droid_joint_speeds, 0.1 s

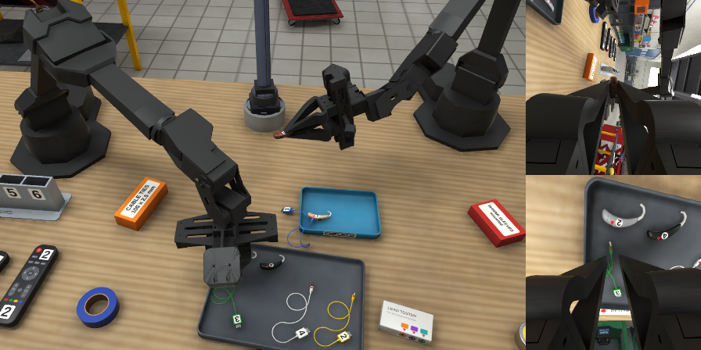R joints 45 39 67 -1 70 48, 442 -91 40, 7 4 -100, 4 100 5, 14. L joints 56 4 127 136 34 121, 268 22 181, 18 -96 -23, 1 -23 97, 8. Camera 826 -71 633, -71 6 -71, 9 100 -1

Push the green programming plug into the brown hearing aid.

[0.00, 0.00, 0.09, 0.00, -0.12, -0.02, 0.79, 0.00, 0.00, 0.00, 0.00, 0.00, 0.00, 1.00]
